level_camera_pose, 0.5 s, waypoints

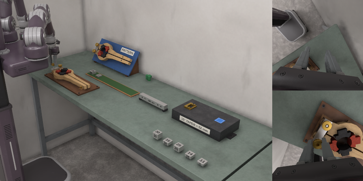R -592 868 2205, 0 100 -1, 99 -1 -16, 26. L -779 772 2259, 0 100 -1, 4 1 100, 44. Base. Camera 961, 0 44 90, 100 0 0
R352717801500600499599499484026 L305693815500600499504501600044 B500500500

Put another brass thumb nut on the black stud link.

R352721801500600499599499484000
